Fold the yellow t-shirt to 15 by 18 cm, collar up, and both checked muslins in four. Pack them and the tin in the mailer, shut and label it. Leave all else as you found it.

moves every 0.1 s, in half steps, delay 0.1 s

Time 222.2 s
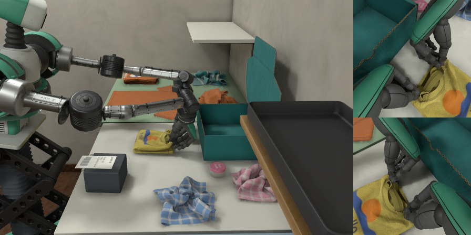C523 R500641526438577510568548556000t517540625i522548625m508552627r487547622l472549610e437587475 L501641553439578486428452551000t514454624i522450626m502450627r487453621l472451609e435586599

R506498501502500490500t499487500i499514501m499512499r500514501 L506498499500500490500t500517501i500491500m501488499r500488500l500489500
R506500501502500490500t500485501i500511501m499512500r500508499l501507500 L506500499500500490500t500518501i500491500m501488500r500492500l500492500
R506500501500502490500t500494501m499504500l501503500 L504500499500500492500t500507500i499494500m501494500r501497500l501496500
R506500501500500492500 L506500501500500492500t500501500m500499500
R504500501501500494500m500498500 L504498501501500494500
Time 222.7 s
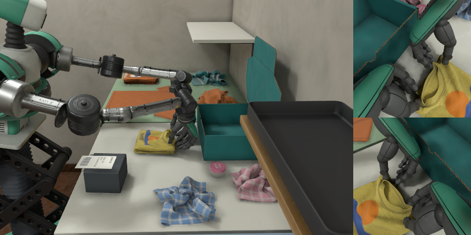C523 R502641527445583510572541556020t515529624i522563626m504565625r487563621l472565610e437589471 L504641553446583486424459551020t515471624i522438625m504435625r487436622l472435609e434587603

R502500500501500496500t500501500 L502500498501500494500
hold
R500498500500500498500
hold
hold
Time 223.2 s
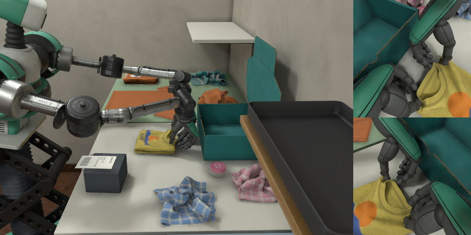C523 R503641527448585510574538556018t515530624i522563626m504563625r487563621l473566610e436589470 L504641552449585486422462550018t515470624i521436625m504437625r488436622l473434609e433588604

hold
hold
L500498502
R498498500
L498498500
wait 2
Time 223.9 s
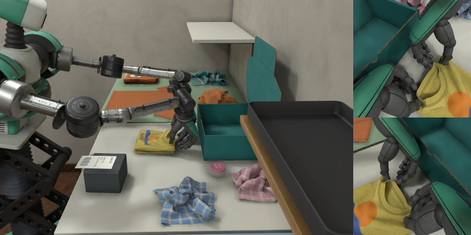C523 R503641527448585511574538556018t515530624i522563626m504563625r487563621l473566610e436590469 L504641553449585486422462550018t515470624i521436625m504437625r488436622l473434609e433588605

hold
R504500501500500492500 L504498501500500492500
R508500500499500484500 L508498502501500484500e493498527
R510498500501500476500e491504460 L510498502501500476500
R511496498502500470500e487506451 L510496502500500469500
R507498497502500468500 L507498503500498467500
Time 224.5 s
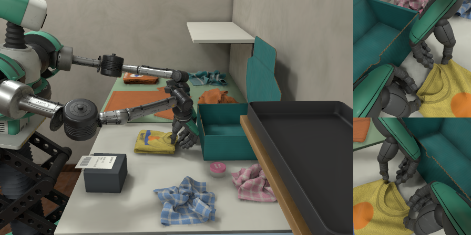C523 R505641527457590510577530556018t515530624i522563626m504563625r487563621l473566610e435590465 L506641553458590487419470550018t515470624i521436625m504437625r488436622l473434609e432588610

R505496497502500468500 L505494505500498467500
R500488492502500470500 L500486508500500469500
R497476485501500472500 L495474513501500472500
R496464481502500478500 L495464517500500478500
R496458477501500484500 L494458521501500484500
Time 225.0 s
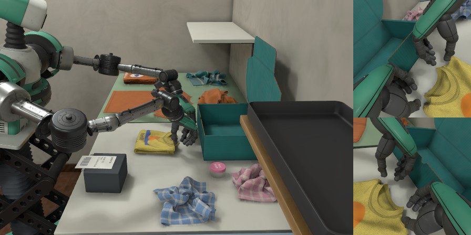C523 R507638525484598511582507556018t515530624i522563626m504563625r487563621l473566610e430593452 L508638555485598487413493550018t515470624i521436625m504437625r488436622l473434609e426590623

R499456475500498488500 L495456524502502488500
R497458473498496491500 L495458527502506490500
R493460472497492493500 L490462529503508494500
R487462473494490497500 L486462528505510497500e490478522
R481464472494490497500 L481462525507510497500
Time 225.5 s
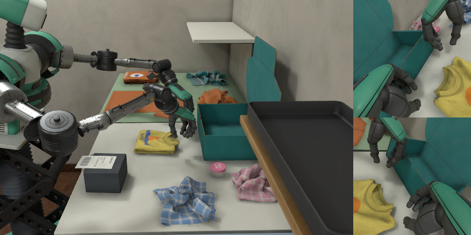C523 R507629519495599511581498558018t515530624i522563626m504563625r487563621l473566610e427590444 L507629560496599489415502552018t515470624i521436625m504437625r488436622l473434609e422587631

R477466471494490497500 L477464526507510497500
R473470472496490497500 L471470525504510499500
R471470472494490499500 L467470524504510499500
R466472473494490499500e482482468 L464474526504510499500
R464474473496490497500 L463476525504510499500
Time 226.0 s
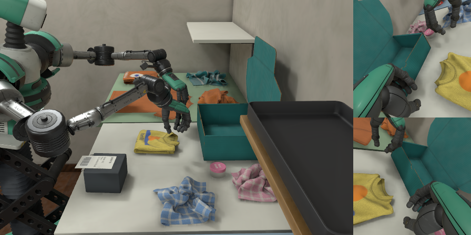C523 R501619511497600505575499566018t515530624i522563626m504563625r487563621l473566610e423586437 L501619568498600494420502560018t515470624i521436625m504437625r488436622l473434609e418582638

R462480474496492497500 L461480523504508499500
R464480475496492499500 L461480521504508499500
R464484477496492499500 L463484521504508499500
R467486479496494499500 L466486520504506499500
R475492483498496500500 L473490515502504498500
